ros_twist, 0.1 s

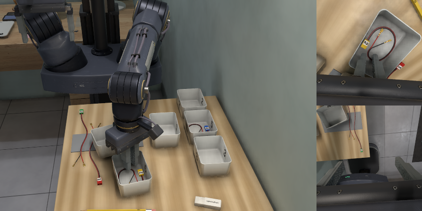R 435 -120 292, 0 0 -100, 0 -100 0, 110. L 668 72 34, 0 0 -100, 59 -81 0, 13. Camera 1345 49 659, -82 11 -55, 13 99 1

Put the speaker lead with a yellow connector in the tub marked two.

right_twist: {linear: {x: 0.000, y: 0.000, z: 0.000}, angular: {x: 0.00, y: 0.00, z: 0.00}}
right_gripper: {position: 0.110}
left_twist: {linear: {x: 0.000, y: -0.001, z: -0.052}, angular: {x: 0.00, y: 0.00, z: 0.00}}
left_gripper: {position: 0.013}
